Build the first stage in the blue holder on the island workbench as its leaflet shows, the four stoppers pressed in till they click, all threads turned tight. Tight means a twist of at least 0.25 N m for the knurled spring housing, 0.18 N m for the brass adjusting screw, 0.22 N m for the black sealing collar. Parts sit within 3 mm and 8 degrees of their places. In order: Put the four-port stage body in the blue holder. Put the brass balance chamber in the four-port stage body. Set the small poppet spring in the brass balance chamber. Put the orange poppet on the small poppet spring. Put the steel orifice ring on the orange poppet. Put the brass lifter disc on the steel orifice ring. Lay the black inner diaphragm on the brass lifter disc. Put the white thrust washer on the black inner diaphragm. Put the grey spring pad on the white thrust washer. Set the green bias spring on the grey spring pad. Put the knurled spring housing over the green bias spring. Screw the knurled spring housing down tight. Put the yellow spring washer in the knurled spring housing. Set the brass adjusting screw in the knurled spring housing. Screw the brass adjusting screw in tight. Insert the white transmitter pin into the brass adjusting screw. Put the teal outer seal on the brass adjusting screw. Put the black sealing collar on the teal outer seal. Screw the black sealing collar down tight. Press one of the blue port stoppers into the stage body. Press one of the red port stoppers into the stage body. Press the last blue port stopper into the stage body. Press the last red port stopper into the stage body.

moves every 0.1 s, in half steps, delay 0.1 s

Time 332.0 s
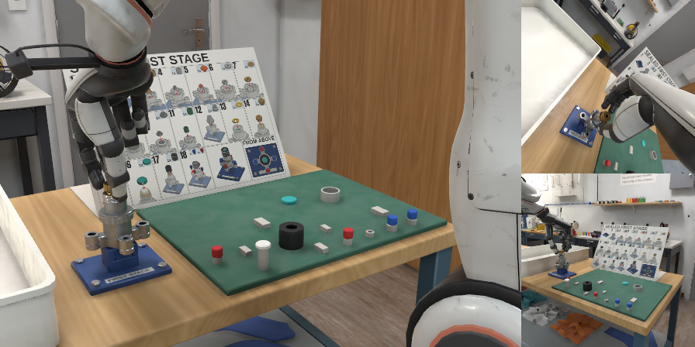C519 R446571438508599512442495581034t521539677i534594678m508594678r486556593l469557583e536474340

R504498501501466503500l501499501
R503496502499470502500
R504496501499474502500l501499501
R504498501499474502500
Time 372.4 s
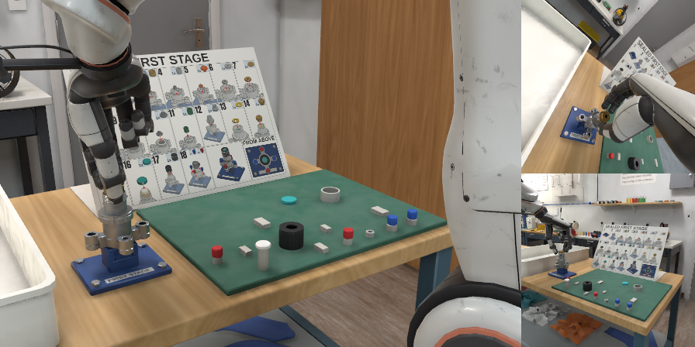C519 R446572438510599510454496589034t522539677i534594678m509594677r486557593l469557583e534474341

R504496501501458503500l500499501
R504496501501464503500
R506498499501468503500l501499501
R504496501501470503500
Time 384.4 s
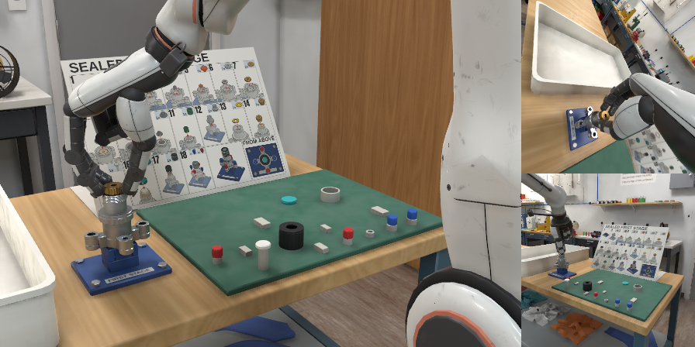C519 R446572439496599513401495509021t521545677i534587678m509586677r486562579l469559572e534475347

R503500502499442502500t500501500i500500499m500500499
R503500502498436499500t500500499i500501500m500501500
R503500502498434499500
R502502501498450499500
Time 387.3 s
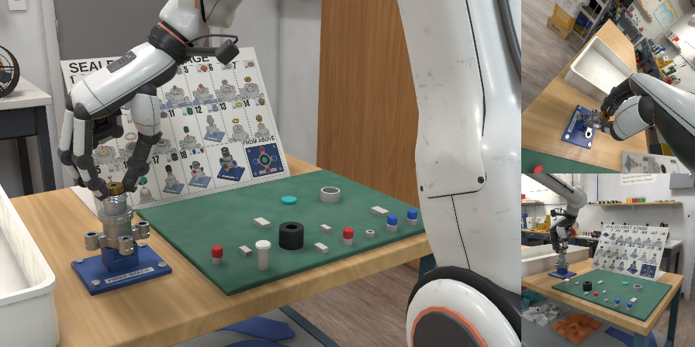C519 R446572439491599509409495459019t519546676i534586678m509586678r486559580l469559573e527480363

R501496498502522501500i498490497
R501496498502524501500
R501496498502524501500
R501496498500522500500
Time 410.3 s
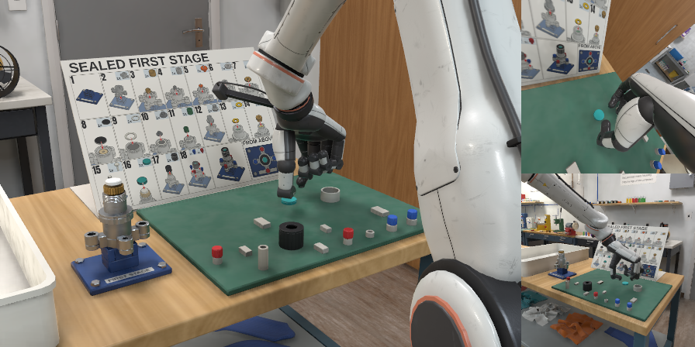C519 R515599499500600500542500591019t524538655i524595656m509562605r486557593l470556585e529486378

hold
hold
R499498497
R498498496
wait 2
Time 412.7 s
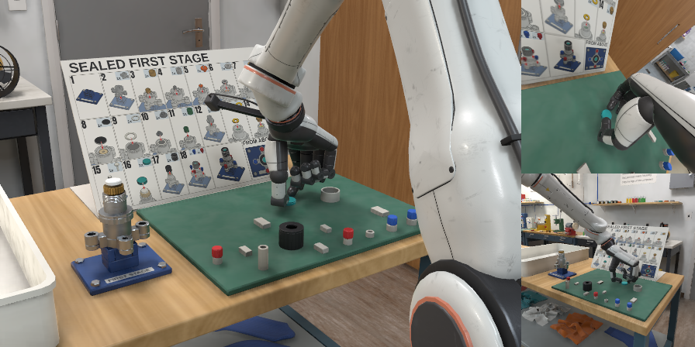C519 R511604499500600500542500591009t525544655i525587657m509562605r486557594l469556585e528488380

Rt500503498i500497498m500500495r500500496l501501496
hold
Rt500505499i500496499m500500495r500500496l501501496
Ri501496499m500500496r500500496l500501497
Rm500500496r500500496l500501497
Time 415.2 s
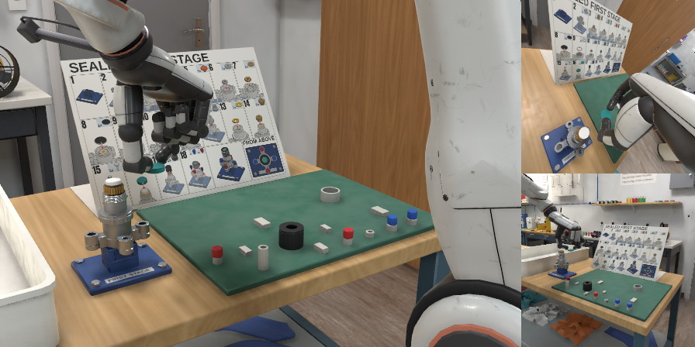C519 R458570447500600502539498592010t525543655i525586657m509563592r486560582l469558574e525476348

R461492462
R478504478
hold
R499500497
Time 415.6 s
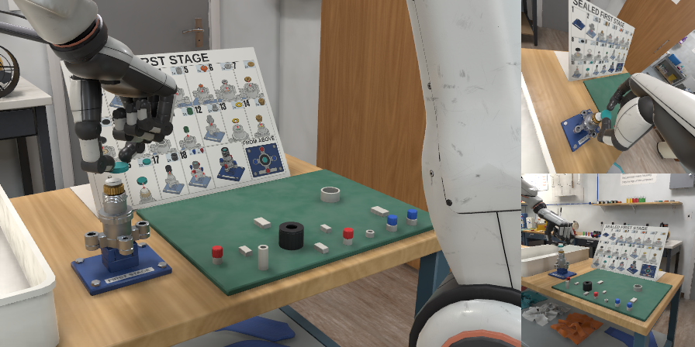C519 R449567438500600501539499592010t525543655i525586657m509563592r486560582l469558574e523477347

hold
hold
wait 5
R504498501
hold
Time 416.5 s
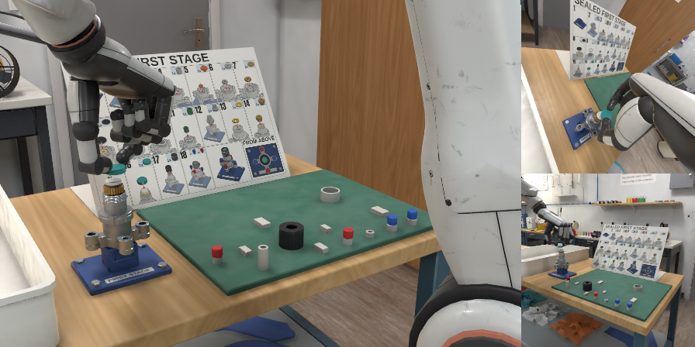C519 R448567438500600500539500592010t525543655i525586657m509563592r486560582l469558574e523477347

hold
hold
R495506504
R490510508
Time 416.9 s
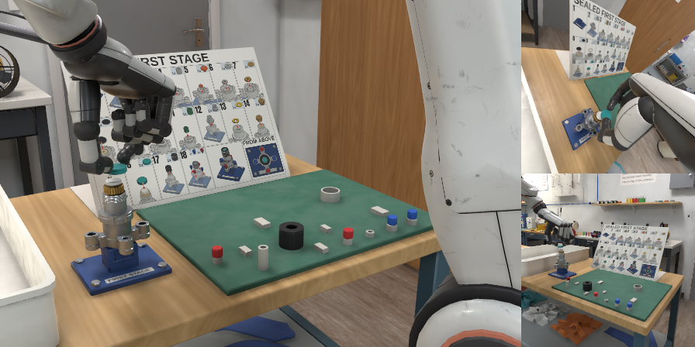C519 R449567438500600500539500592010t525543655i525586657m509563592r486560582l469558574e523477347

R494512506
R501508503
R503506499
R503506499
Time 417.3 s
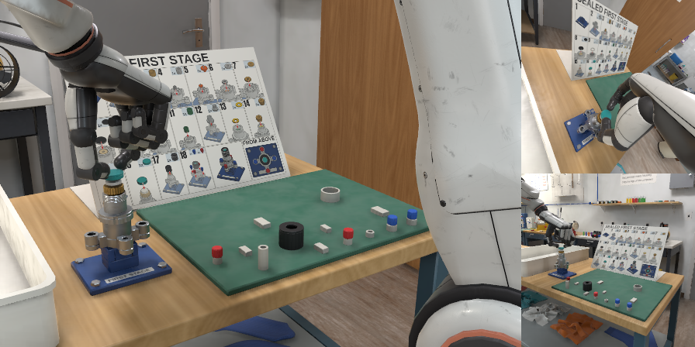C519 R447570439500600500539500592010t525543655i525586657m509563592r486560582l469558574e521477349

R503508499
R503506499
R501502498
hold
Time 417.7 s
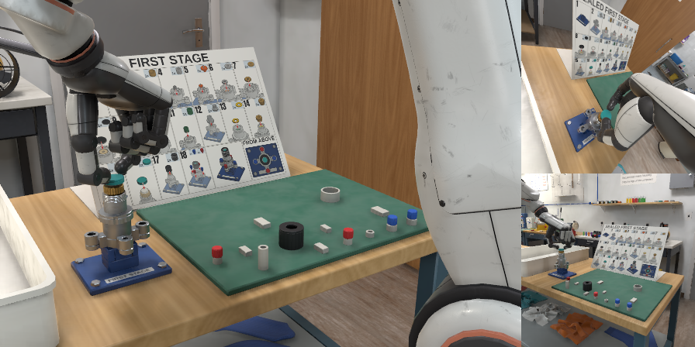C519 R447572439500600500539500592010t525543655i525586657m509563592r486560582l469558574e521478349

hold
R503498499
Rt500504499i500497499
Rt500501500i500499500
Rt500499500i500501500
Rt500498500
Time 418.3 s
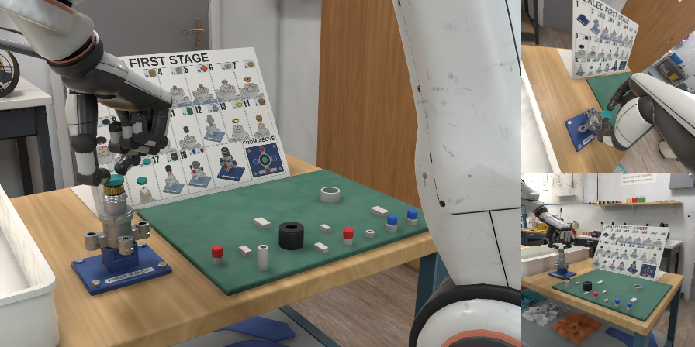C519 R447572439500600500539500592010t525544655i525586657m509563592r486560582l469558574e521478349

Rt500497500i500503500
Rt500494500i499508500m500499506r500499503l500499502
Rt500494500i499509500m500500509r500500505l500500504
Rm500500509r500499505l500499505
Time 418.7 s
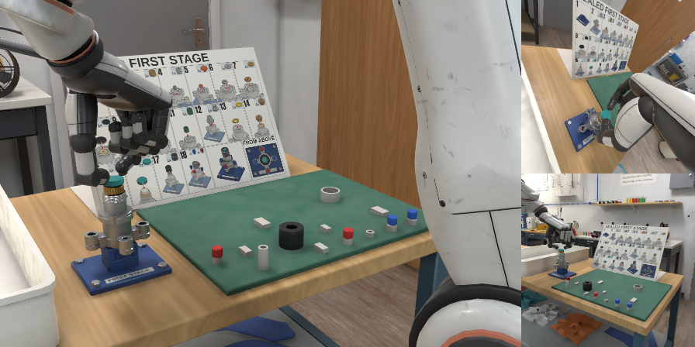C519 R447572439500600500539500592015t524540655i525590657m509562593r486559582l469558575e521478349

Rt499499500m500500507l500499505
Ri500501499m500500505r500500503
Rr500500503l501500502
Rr500500503l501500502
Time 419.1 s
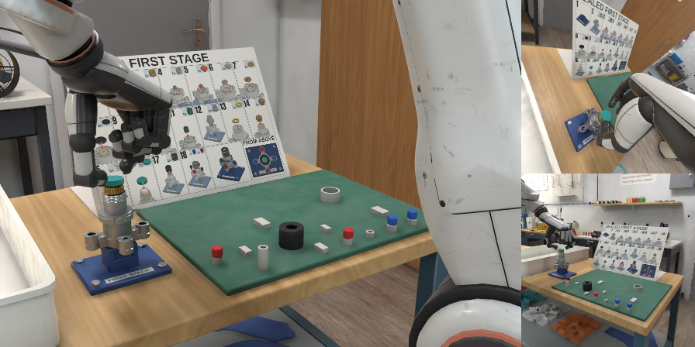C519 R447572439500600500539500592021t524536655i524596657m509562604r486559588l469557581e521478349

R503496499r500500503l501500502
R503484499r500500503
R504472498r500499502l501499501
R511468495l501499501
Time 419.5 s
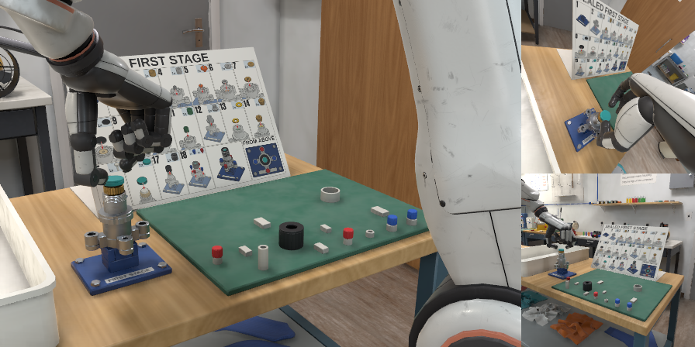C519 R447571439500600500539500592021t524537655i524597656m509562605r486559592l469557583e521477349

R516474494r500499501
R515484496
hold
hold
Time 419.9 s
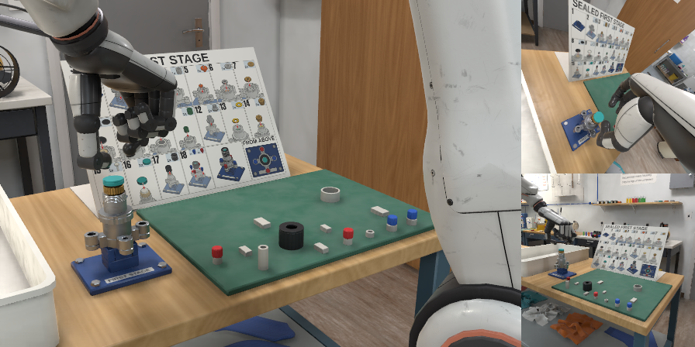C519 R449565438500600501539500592021t524537655i524597656m509562605r486557593l470556584e524476347

hold
Ri500500501
Rt501497505i499505508m499499506
Rt500483517i501521519m498502529
Rt501468522i502540520m498531559
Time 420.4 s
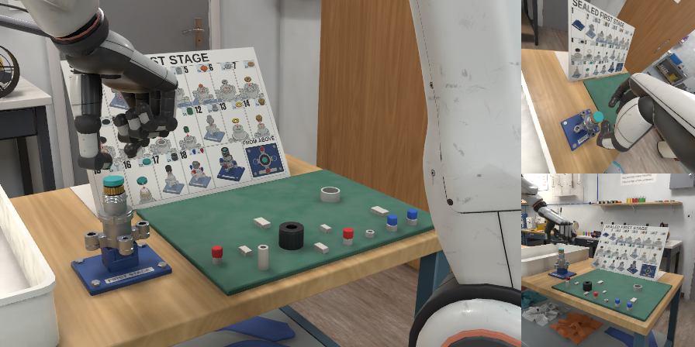C519 R449565438500600500539500592023t524536656i524598659m509562606r486557593l470556584e524477347

Rt499458514i505542510m500577562
Rt498465503i505525501m502573539
Rt497480497i507508499m502544511
Ri506503499m501522500
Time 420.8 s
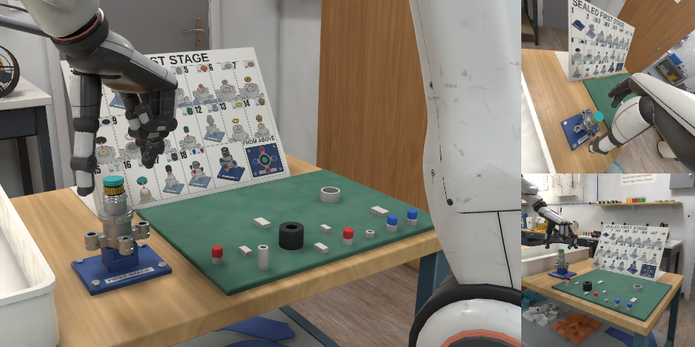C519 R449565438500600500539500592123t523492677i528646678m508627678r486557593l470556584e524477347

hold
hold
Ri500501500
hold
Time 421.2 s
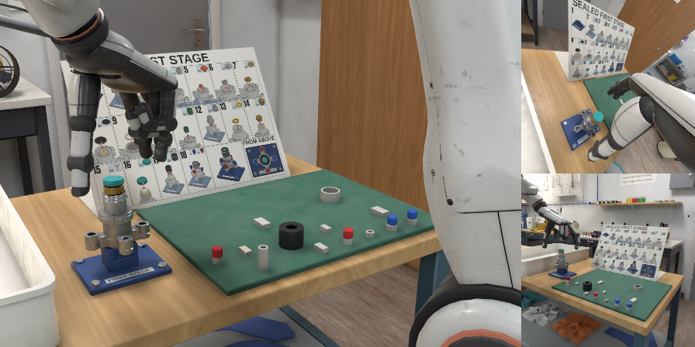C519 R449565438500600500539500592136t521484675i534649677m509649678r486557593l470556584e524477347

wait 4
R503498499t500503501i500498501m500499500
R512492503500494500500t500513502i500490501m500494500
R529488507500486500500t500518502i500485501m500488500
R555498515500472500500t500515501i500488500m500488500
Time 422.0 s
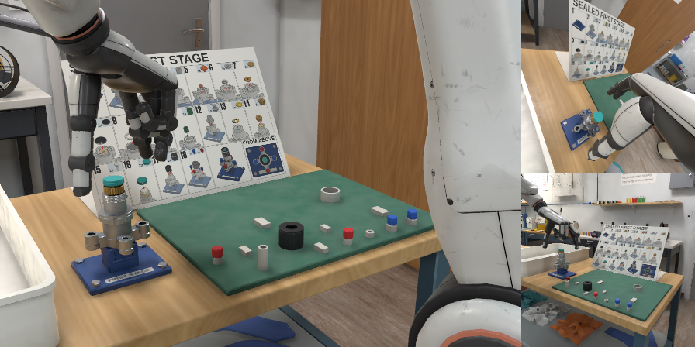C519 R450565438500600500537500593136t521488676i534645678m509647678r486557593l470556584e525476347

R576516520500456500500t500511500i500490500m500488500
R588528523500448500500t500511500i500488500m500488500
R589530521502448501500t500513500i500489500m500488500
R583528520501452503500t500512500i500489500m500488500
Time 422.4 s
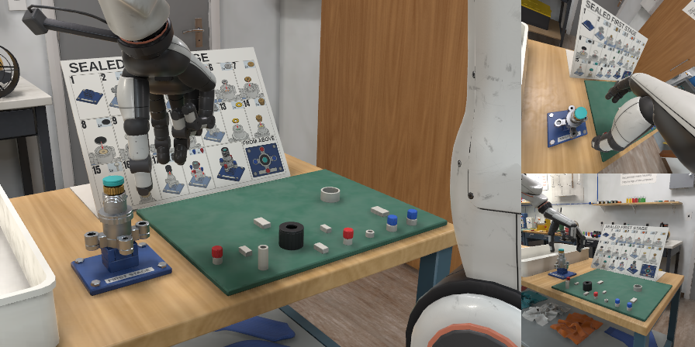C519 R464568443501600499508501600100t521507677i534627678m509631678r486557593l470556584e537474339

R568524517502460501500t500509500i500489500m500488500
R561520517502466501500t500508500i500488500m500488500
R555518515502470501500t500508500i500488500m500488500
R549516514502474501500t500509500i500495500m500488500
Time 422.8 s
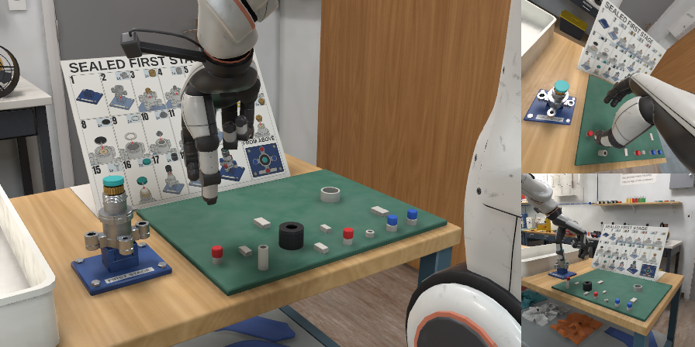C519 R479574446500600499475501597072t521520677i534612678m509615678r486557593l470556584e543474333

R545516511503474499500t500507500i500494500m500495500
R544516510503474499500t500502500m500496500
R544516513500476500500i500498500m500499500
R544516513500476500500t500504499i500497499m500496499r500500498l500500498
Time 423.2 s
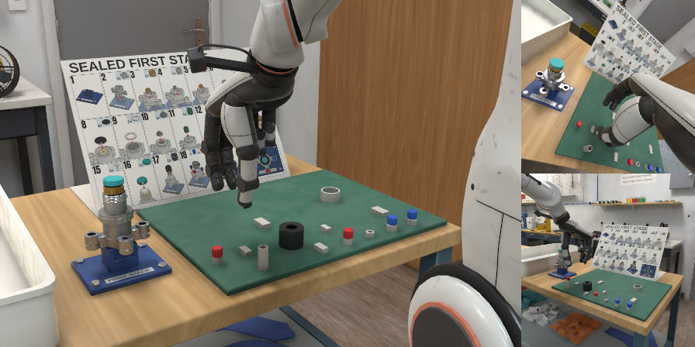C519 R489577449500600500456500590054t521529677i534604678m509605678r486557593l470556584e543474332

R544518513500474500500t500502500i500499500m500499500r500500501l500500501
R545516511500472500500t500503500i500498500m500499500r499500500l501500500
R547518512500470500500t500499500i500501500r500500501l500500501
R553522514500468500500
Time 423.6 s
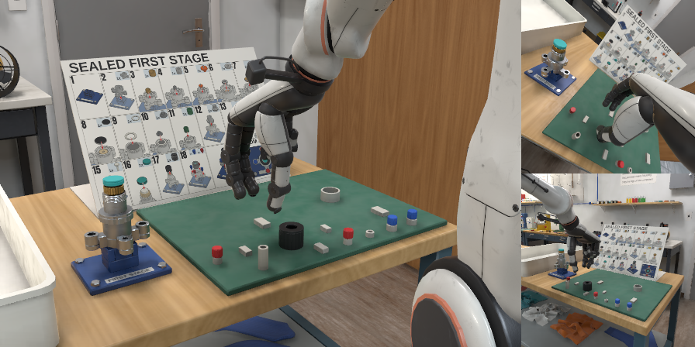C519 R499581452500600500439500579050t521531677i534602678m509603678r486557593l470555584e541474336

R557528516500464500500i500501500
R550530515501468498500
R537532510499478497500
R519522503498490499500
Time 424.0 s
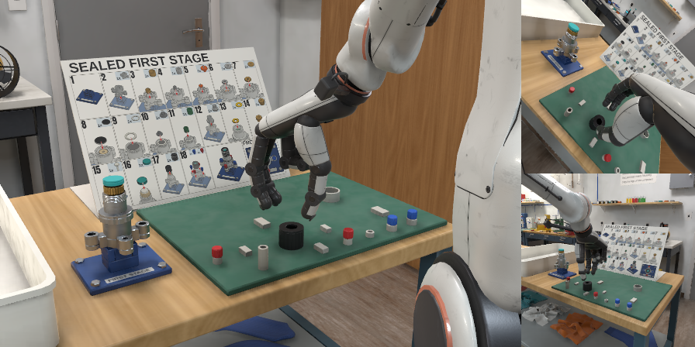C519 R510587455500600500422499562051t521530676i534603678m509602678r486557593l470555584e541475347

hold
R501500498
hold
hold
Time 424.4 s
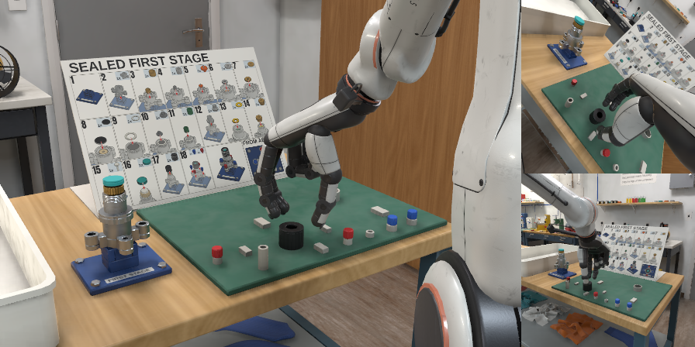C519 R512590456500600500419500558051t521530676i534603678m509602678r486557593l470555584e542475350

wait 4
R498498499
hold
hold
R493508496
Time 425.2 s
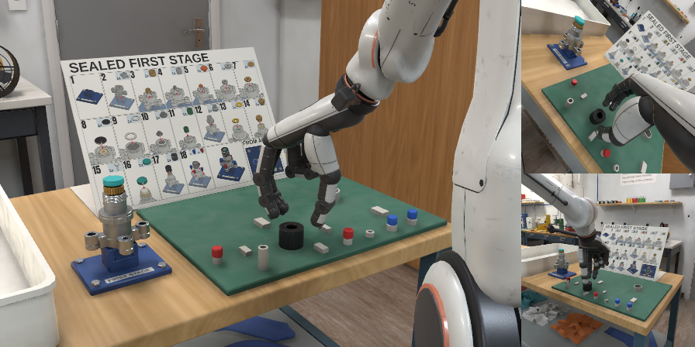C519 R512590456500600500419500558051t521530676i534603678m509602678r486557593l470555584e542475350

R488516492
R490522491
R496522495
R498520499
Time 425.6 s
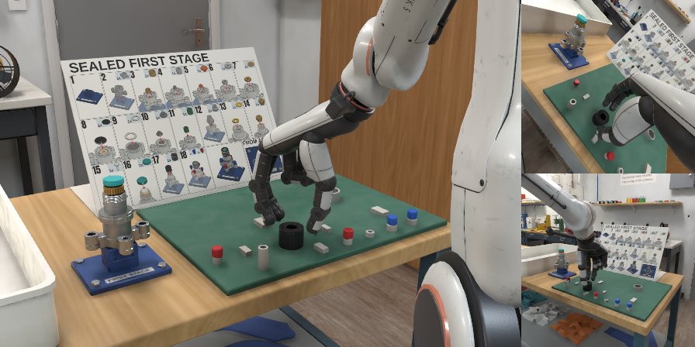C519 R510593455500600500419500558051t521530676i534603678m509602678r486557593l470555584e541475351

R498516499
R499508497
hold
R501498498
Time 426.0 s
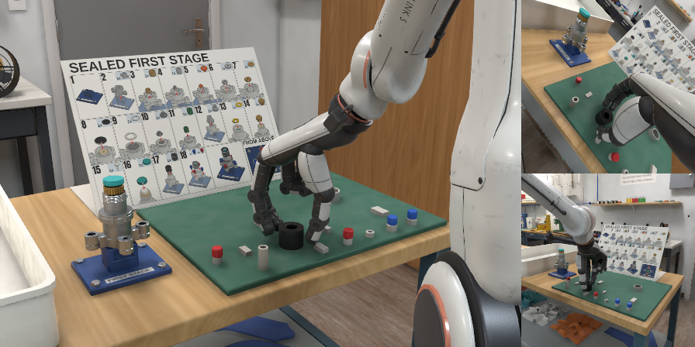C519 R510596455500600500419500558051t521530676i534603678m509602678r486557593l470555584e541476353

hold
Rt500503500i500498500m500498500
Rt500505500i500495500m500496500
Rm500496500
Rt500504500i500495500m500496500
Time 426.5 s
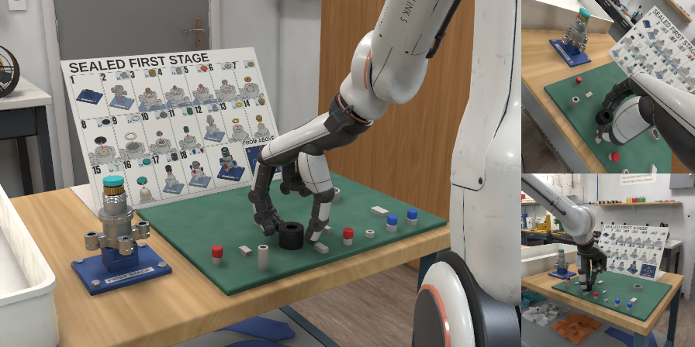C519 R510596455500600500419500558044t521534676i534599678m509600678r486557593l470555584e541476353

Rt500504500i500495500m500496500
Ri500495500m500496500
Rt500504500i500495500m500496500
Rt500504500i500495500m500496500
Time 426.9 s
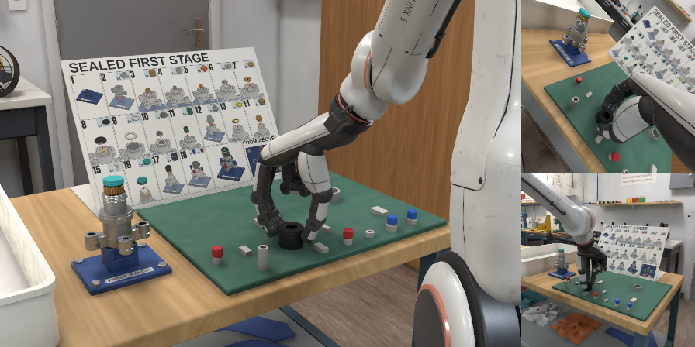C519 R510596455500600500419500558036t521537677i534594678m509595678r486557593l470555584e541476353

Rt500499500i500501500m500496500
Rt500502499i500498499m500500499
Rt501508498i499496499m500498499r500500498l501500498
Rt501511498i499495499r500500496l501501496
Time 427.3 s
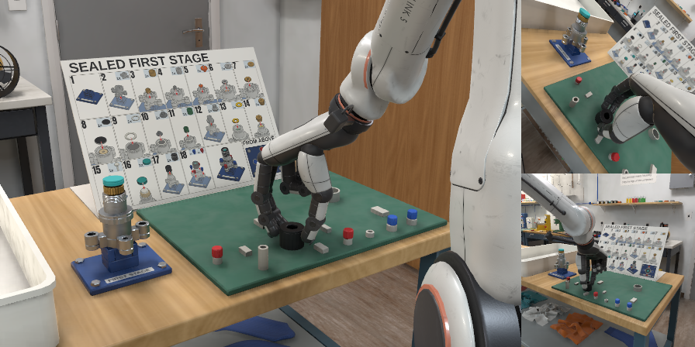C519 R510596455500600500419500558033t521538676i534592678m509593677r486557593l470555584e541476353

Rt501509498m500497499r500500496
Rr500500496l501501496
Ri499495499m500496499r500500496l501501497
Rr499500496l501501497
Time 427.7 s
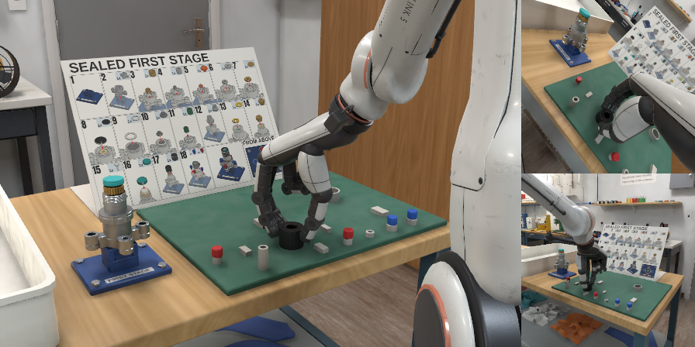C519 R510596455500600500419500558032t522539676i534592678m509593677r486557588l470557579e541476353

Rr499501496l500501497
R500496500t500509499r500501496l500500497
R500480500r500501496l500501497
R497460498500496500500r500501496l500501497
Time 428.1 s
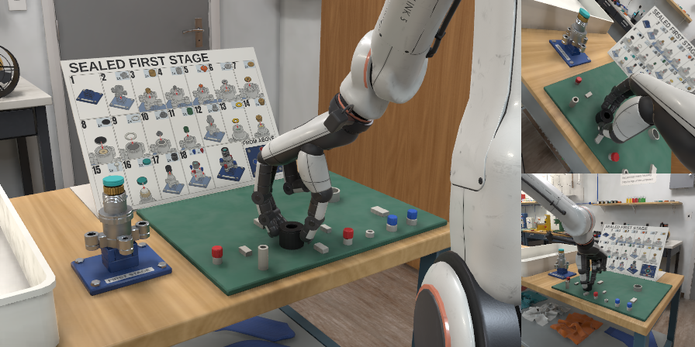C519 R510596455500600500419500558032t521539676i533592678m509593678r486558583l470558575e541476353

R489438495500484500500
R476422493500470500500t501510497i499494498r499502498l500501498
R453418490500456500500t501511497m500495498
R435430485498446499500i499493498r499502499
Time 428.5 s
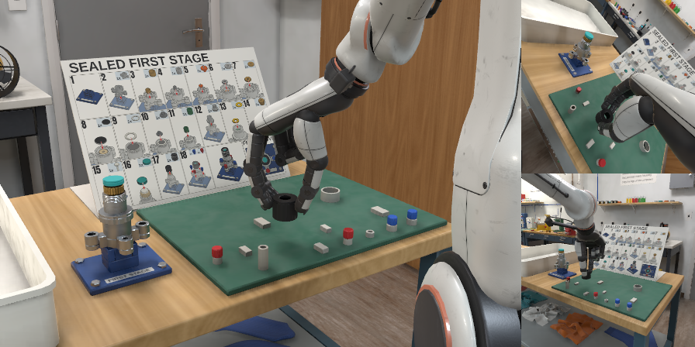C519 R506582454500600501411500545031t521540677i533592678m509593678r486559580l469559573e541475349

R421448481498444499500
R411458479497444501500
R406466478497444501500
R405468480497444501500
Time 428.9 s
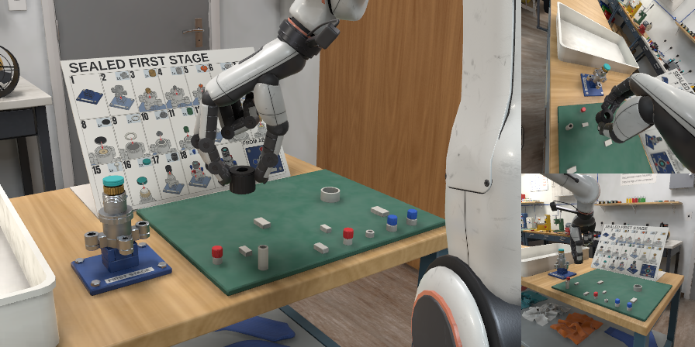C519 R488571450501600501400501505031t521540676i534592678m509592677r485561579l469559572e539476354

R404470479496444502500
R404470479496444502500
R405470477497442501500
R406470478499444502500
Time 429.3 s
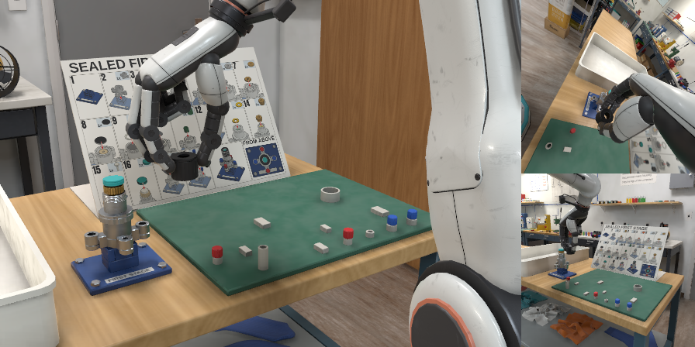C519 R465563445501600501409502458031t521540676i534592678m509592677r485561579l469559572e529481367

R408474479498446503500
R414480481496450502500
R436494484497464501500
R457506488499480502500
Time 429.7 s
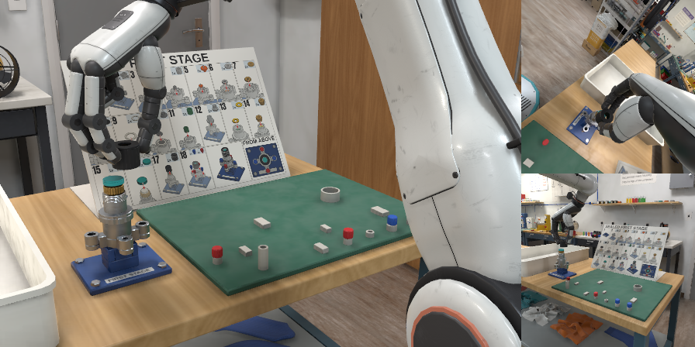C519 R449559441500600500428501431031t521540676i534592678m509592677r485561579l469559572e520487376

R480506494499490502500
hold
hold
hold
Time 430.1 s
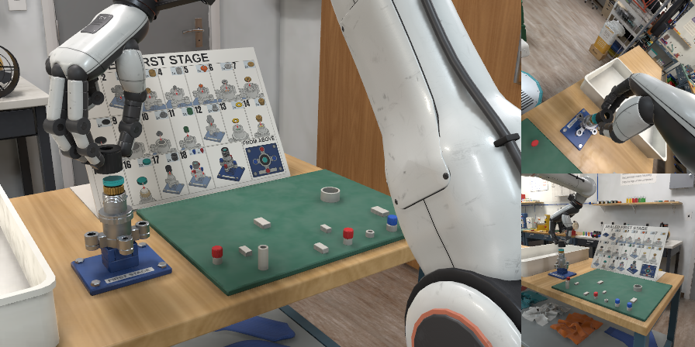C519 R445560440500600500433500426031t521540676i534592678m509592677r485561579l469559572e515490379

hold
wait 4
R504498498
hold
hold
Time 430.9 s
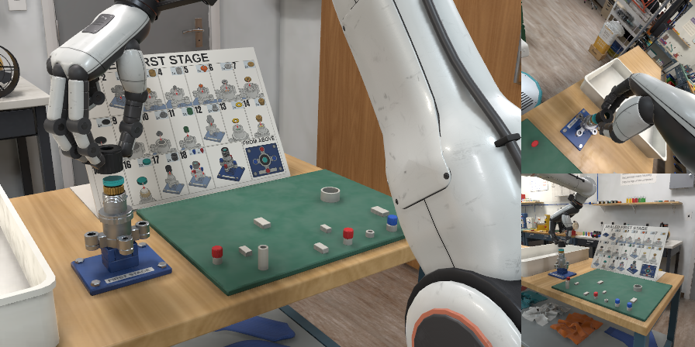C519 R445560440500600500433500426031t521540676i534592678m509592677r485561579l469559572e516490379

hold
R506510494
R511524491
R510532492t502511497
R504530498
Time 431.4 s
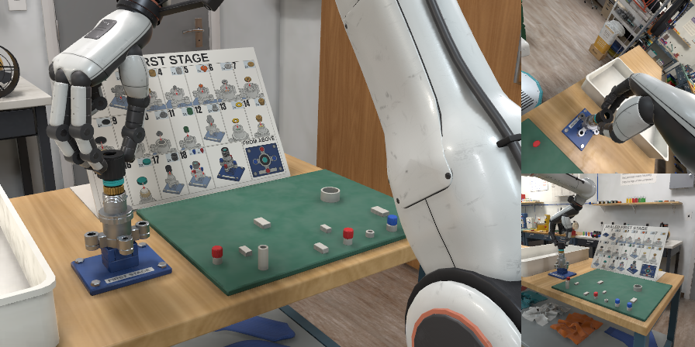C519 R446563439500600500433500426031t521540676i534592678m509592677r485561579l469559572e516489378

R501518498
R501506498
hold
hold
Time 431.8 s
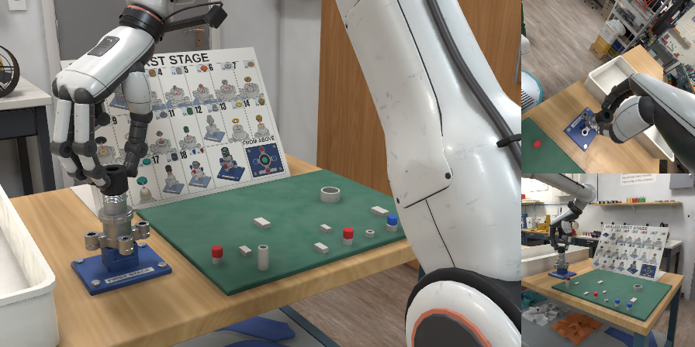C519 R446568439500600500433500426031t522540676i534592678m509592677r485561579l469559572e516489378

hold
R501500498
R501502498
R503502499
R503502499
R503502499
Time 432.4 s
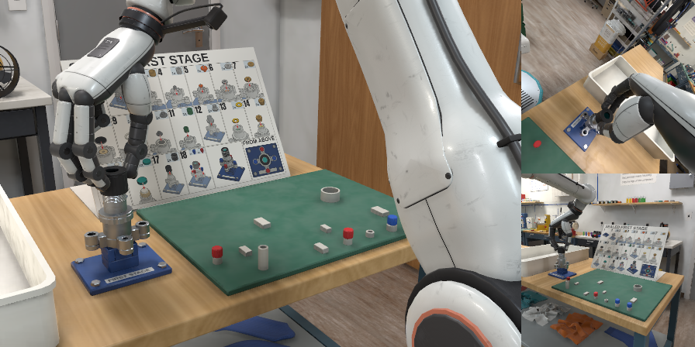C519 R446568439500600500433500426031t522540676i534592678m509592677r485561579l469559572e516490378

R501502498
R501504498
hold
R503502499
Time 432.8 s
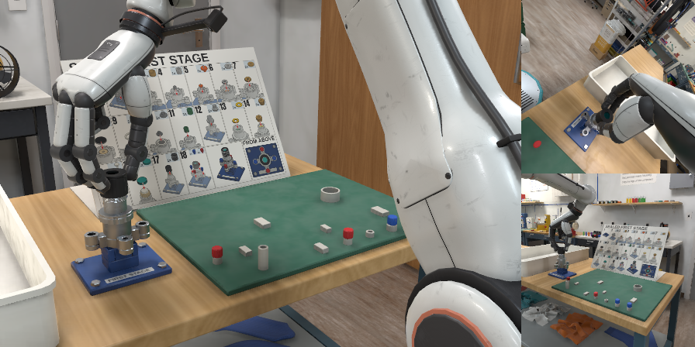C519 R446569439500600500433500426031t522539676i534592678m509592677r485561579l469559572e516490378

R503504499
R501498498
R503498499
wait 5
R503498499500508500500
R503498499500520500500
R503500499502546501500
